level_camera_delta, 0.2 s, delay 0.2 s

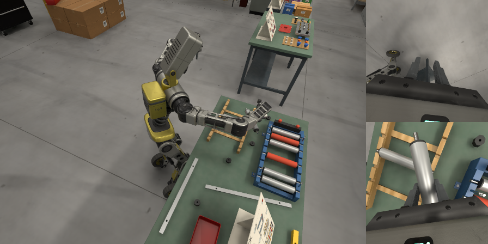R 502 1029 953, -4 93 37, 99 0 12, 37. L 128 998 1702, 1 100 0, 95 -1 33, 34. Base. Camera 1155, 2 74 67, 100 -2 0

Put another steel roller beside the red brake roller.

R526497434500550500463 L500500500
